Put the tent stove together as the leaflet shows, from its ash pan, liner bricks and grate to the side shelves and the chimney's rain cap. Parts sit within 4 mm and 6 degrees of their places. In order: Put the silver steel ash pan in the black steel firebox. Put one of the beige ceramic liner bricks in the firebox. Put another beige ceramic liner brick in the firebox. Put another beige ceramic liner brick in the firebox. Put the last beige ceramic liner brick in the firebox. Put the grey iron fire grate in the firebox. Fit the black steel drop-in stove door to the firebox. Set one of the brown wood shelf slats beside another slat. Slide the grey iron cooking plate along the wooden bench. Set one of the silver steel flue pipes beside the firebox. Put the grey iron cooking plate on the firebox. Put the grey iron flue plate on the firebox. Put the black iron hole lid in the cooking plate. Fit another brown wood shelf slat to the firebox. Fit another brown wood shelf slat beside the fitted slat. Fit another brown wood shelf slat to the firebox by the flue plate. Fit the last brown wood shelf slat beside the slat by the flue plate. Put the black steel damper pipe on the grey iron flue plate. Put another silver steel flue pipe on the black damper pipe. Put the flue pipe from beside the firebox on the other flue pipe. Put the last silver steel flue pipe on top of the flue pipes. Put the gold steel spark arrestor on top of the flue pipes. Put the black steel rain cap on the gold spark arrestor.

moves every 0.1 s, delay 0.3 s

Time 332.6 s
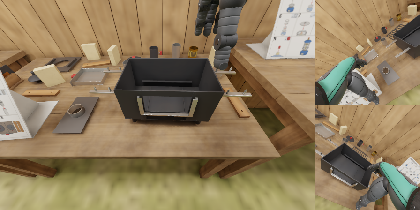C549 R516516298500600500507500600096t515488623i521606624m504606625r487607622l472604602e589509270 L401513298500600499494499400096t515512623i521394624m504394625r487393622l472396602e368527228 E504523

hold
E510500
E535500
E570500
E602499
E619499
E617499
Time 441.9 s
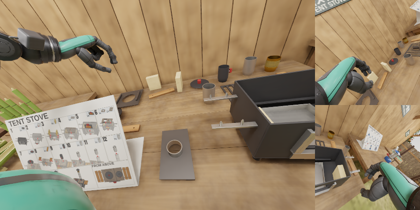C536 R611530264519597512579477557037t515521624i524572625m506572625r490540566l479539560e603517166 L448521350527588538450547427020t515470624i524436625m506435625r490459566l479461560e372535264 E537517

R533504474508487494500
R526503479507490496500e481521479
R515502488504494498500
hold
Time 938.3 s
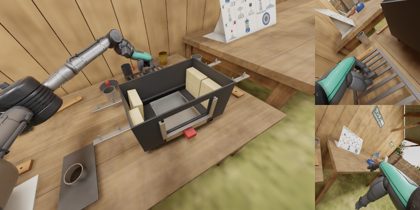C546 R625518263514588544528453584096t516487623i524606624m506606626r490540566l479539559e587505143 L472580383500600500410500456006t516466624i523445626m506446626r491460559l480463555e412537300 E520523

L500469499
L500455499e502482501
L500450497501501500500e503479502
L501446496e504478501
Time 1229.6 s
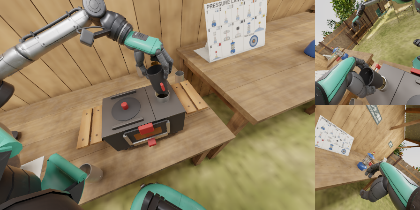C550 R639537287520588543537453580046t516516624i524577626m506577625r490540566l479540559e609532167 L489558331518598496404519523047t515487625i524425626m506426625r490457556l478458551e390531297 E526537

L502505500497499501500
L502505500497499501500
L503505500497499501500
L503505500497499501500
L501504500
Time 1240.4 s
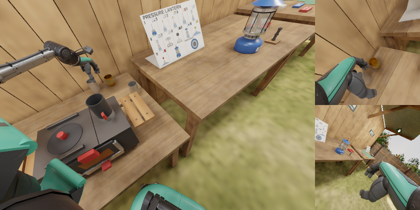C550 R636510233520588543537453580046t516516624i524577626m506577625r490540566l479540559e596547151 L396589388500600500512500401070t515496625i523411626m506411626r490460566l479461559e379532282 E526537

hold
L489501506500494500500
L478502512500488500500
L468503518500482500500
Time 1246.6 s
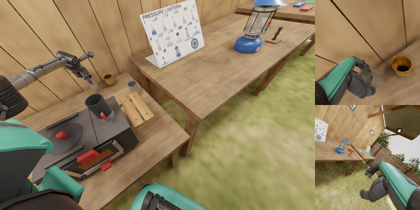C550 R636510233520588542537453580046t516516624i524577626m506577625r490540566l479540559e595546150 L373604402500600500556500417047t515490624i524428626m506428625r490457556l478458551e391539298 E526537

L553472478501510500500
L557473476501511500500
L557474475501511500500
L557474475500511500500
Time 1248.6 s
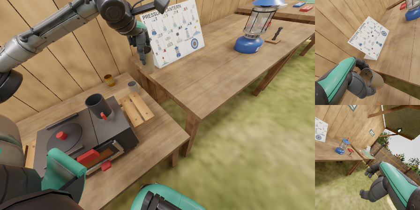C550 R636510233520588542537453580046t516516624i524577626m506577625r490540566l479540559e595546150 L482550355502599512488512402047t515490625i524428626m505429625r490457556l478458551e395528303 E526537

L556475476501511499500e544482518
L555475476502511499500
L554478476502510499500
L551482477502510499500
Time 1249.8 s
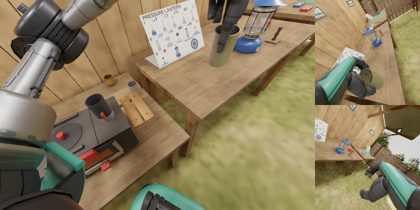C550 R636510233520588542538453580046t516516624i524577626m506577625r490540566l479540559e595546150 L536534332508599515454517413047t515490625i524428626m505429625r490457556l478458551e440516319 E526537

L500499500
B500499501
B500498507
B499497515
B497496524
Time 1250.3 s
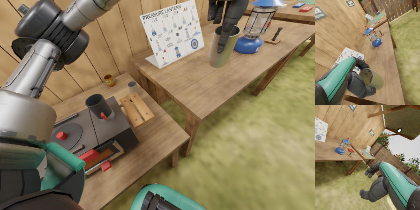C550 R636510233520588542537453580046t516516624i524577626m506577625r490540566l479540559e595547150 L536534332508599515454517413047t515490625i524428626m505429625r490457556l478458551e440517319 E526537

B496494532
B496492540
B496490547
B495489554
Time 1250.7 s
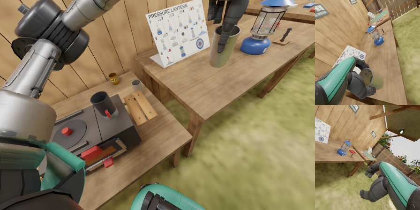C550 R636510233520588542538453580046t516516624i524577626m506577625r490540566l479540559e594547149 L536534332508599515454517413047t515490625i524428626m505429625r490457556l478458551e441517320 E526537

B494487561
B494486567
B494485572
B493485577
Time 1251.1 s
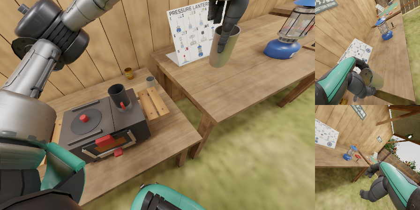C550 R636510233520588542538453580046t516516624i524577626m506577625r490540566l479540559e593547149 L536534332508599515454517413047t515490625i524428626m505429625r490457556l478458551e442517321 E526537

B492484581
B492483584
B493482586
B493481588
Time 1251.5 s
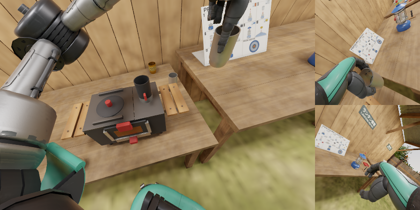C550 R636510233520588542538453580046t516516624i524577626m506577625r490540566l479540559e593547148 L536534332508599515454517413047t515490625i524428626m505429625r490457556l478458551e443517321 E526537

B492481589
B492482589
B492482587
B492482586
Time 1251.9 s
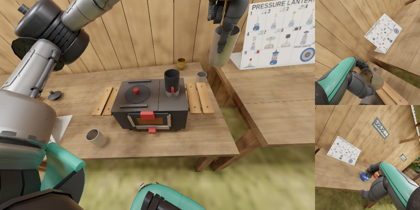C550 R636510233520588542537453580046t516516624i524577626m506577625r490540566l479540559e593547148 L536534332508599515454517413047t515490625i524428626m505429625r490457556l478458551e443517321 E526537

B492483583
B493484580
B494484576
B494485572
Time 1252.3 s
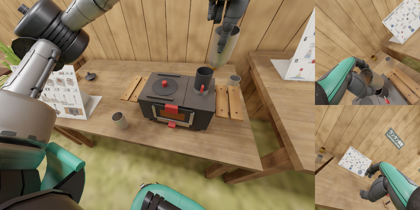C550 R636510233520588542537453580046t516516624i524577626m506577625r490540566l479540559e593547148 L536534332508599515454517413047t515490625i524428626m505429625r490457556l478458551e443517321 E526537

B494487566
B494488559
B495489553
B496491546
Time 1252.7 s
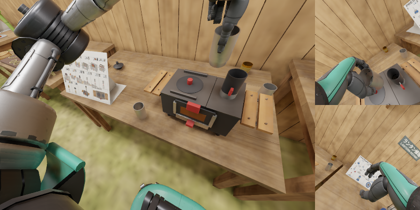C550 R636510233520588542538453580046t516516624i524577626m506577625r490540566l479540559e593547148 L536534332508599515454517413047t515490625i524428626m505429625r490457556l478458551e442517321 E526537

B496493538
B497494530
B498495522
B499497514
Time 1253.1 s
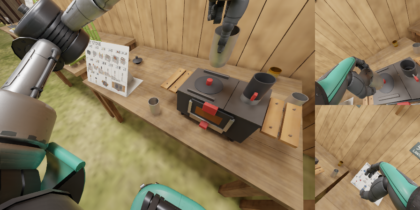C550 R636510233520588542538453580046t516516624i524577626m506577625r490540566l479540559e594547149 L536534332508599515454517413047t515490625i524428626m505429625r490457556l478458551e441517320 E526537

hold
hold
hold
hold
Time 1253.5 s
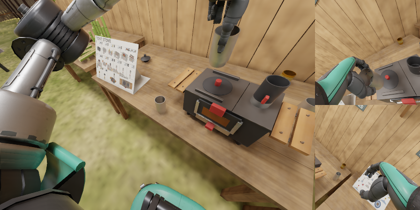C550 R636510233520588542538453580046t516516624i524577626m506577625r490540566l479540559e595547150 L536534332508599515454517413047t515490625i524428626m505429625r490457556l478458551e440517319 E526537

hold
L512499494500502500500
L525498489501505500500
L537497483501507499500
L543497481501509499500
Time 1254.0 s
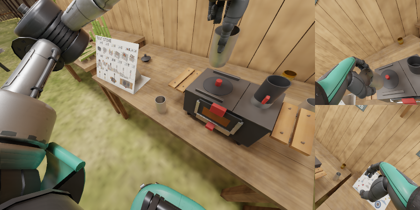C550 R636510233520588542537453580046t516516624i524577626m506577625r490540566l479540559e595547150 L536534332508599515454517413047t515490625i524428626m505429625r490457556l478458551e440517319 E526537

L549498478501510498500e539495494
L552500477502510498500e541494491
L550502477502510498500e538497490
L544506480501509498500e532502491
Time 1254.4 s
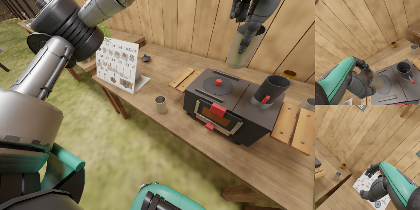C550 R636510233520588542538453580046t516516624i524577626m506577625r490540566l479540559e595547150 L549534326510598515446518417047t515490625i524428626m505429625r490457556l478458551e451516319 E526537

L532513486501507499500
L522517491501505499500
L511512495
hold
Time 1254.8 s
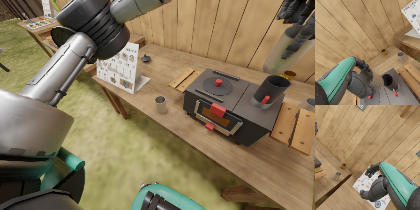C550 R636510233520588542538453580046t516516624i524577626m506577625r490540566l479540559e595547151 L570535317513598515436520426047t515490625i524428626m505429625r490457556l478458551e467515315 E526537

hold
hold
hold
hold
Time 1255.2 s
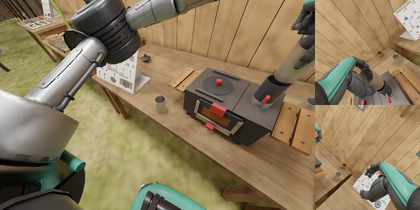C550 R636510233520588542538453580046t516516624i524577626m506577625r490540566l479540559e595547150 L576540315515598515433521429047t515490625i524428626m505429625r490457556l478458551e471517314 E526537

hold
L499499500
hold
L499499500
hold
Li496523493m501518494
E491497
E467487
E435474
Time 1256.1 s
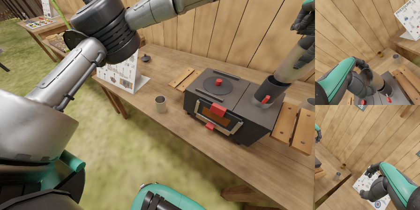C550 R636510233520588542537453580046t516516624i524577626m506577625r490540566l479540559e595547150 L575540315515598515433521429047t515490625i524428626m505429625r490457556l478458551e471517314 E526537

E408464
E400460
E414466
hold
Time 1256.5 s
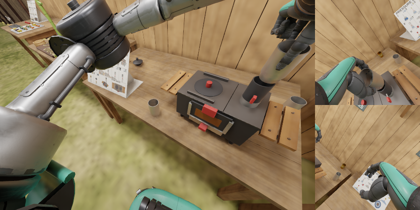C549 R635511247516588544529453583046t516516624i524577626m506577625r490540566l479540559e602547160 L567540322513598516440521423047t515490625i522428626m507428625r490457556l478458551e463517311 E520535

hold
hold
hold
hold
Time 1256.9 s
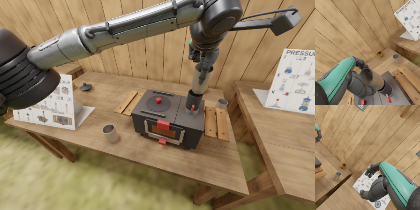C541 R620513292499588547498453588046t516516624i524577626m506577625r490540566l479540559e620550200 L530543339507598520471521407047t515490625i522428626m507428625r490457556l478458551e436520292 E499526

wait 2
L499500500
L499502501
L499503503500501500500t503458489i499522494m499518493
L499504503500501501500
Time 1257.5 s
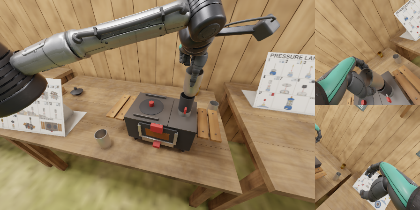C541 R618514296498588547496453588046t516516624i524577626m506577625r490540566l479540559e620550204 L526543340506598520474521406047t515490625i522428626m507428625r490457556l478458551e434520290 E497526

L499504503500501501500
L499504503500501501500
L499504503
L499504501
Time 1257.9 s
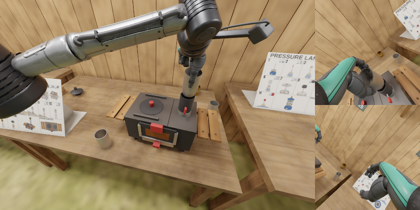C541 R618514296498588547496453588046t516516624i524577626m506577625r490540566l479540559e621550204 L526545341505598520473521406047t515490625i523428626m507428625r490457556l478458551e434521290 E497526

L499503498
L499501495
L499500495499500500500
L500500499496500501500
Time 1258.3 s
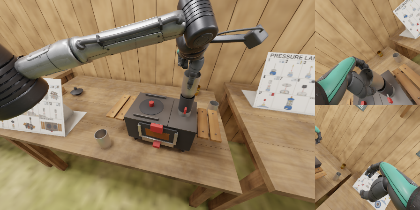C541 R618514296498588547496453588046t516516624i524577626m506577625r490540566l479540559e620550204 L525547342505598520472521406047t515490625i523428626m507428625r490457556l478458551e434522290 E497526

L501500504493500502500
L502500506491500503500
L502500507492500503500
L502501507492500502500
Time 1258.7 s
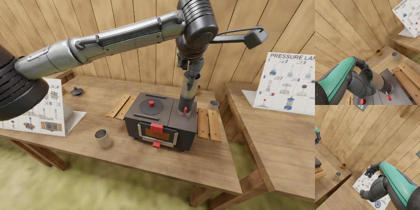C541 R618514296498588547496453588046t516516624i524577626m506577625r490540566l479540559e621550204 L525547341504599516472517406047t515490625i523428626m507428625r490457556l478458551e434523290 E497526

L502501506493500501500
L501502504495500501500
L501504502
L500505501
